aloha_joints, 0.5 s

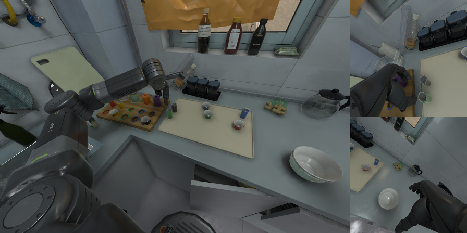R joints 114 63 -67 121 83 -98 56, 444 -255 1054, 0 0 -100, 100 0 0, 96, tips 15 -12 123, 21 106 124, 4 106 125, -13 107 122, -28 104 102. L joints 92 66 -73 109 55 -91 73, 533 369 907, 0 -1 -100, -83 -55 0, 43, tips 16 -18 124, 24 -76 125, 6 -75 125, -10 -40 66, -21 -39 59. Torso joints 187. Base. Head 32 37. Camera 145 46 1273, 58 42 -70, 52 -85 -8
[1.603, 1.146, -1.272, 1.910, 0.961, -1.587, 1.281, 0.44, 0.016, -0.018, 0.124, 0.024, -0.076, 0.125, 0.006, -0.075, 0.125, -0.010, -0.040, 0.066, -0.021, -0.039, 0.059, 1.982, 1.100, -1.167, 2.114, 1.448, -1.705, 0.971, 1.00, 0.015, -0.012, 0.123, 0.021, 0.106, 0.124, 0.004, 0.106, 0.125, -0.013, 0.107, 0.122, -0.028, 0.104, 0.102, 0.187, 0.000, 0.000, 0.000, 0.550, 0.644]

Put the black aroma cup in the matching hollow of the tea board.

[1.577, 0.988, -1.296, 1.771, 0.872, -1.636, 1.387, 0.45, 0.015, -0.018, 0.124, 0.024, -0.076, 0.126, 0.006, -0.076, 0.125, -0.010, -0.040, 0.066, -0.021, -0.039, 0.059, 1.983, 1.102, -1.166, 2.116, 1.450, -1.706, 0.972, 1.00, 0.015, -0.012, 0.123, 0.021, 0.106, 0.124, 0.004, 0.106, 0.125, -0.013, 0.107, 0.122, -0.028, 0.104, 0.102, 0.187, 0.000, 0.000, 0.000, 0.549, 0.644]
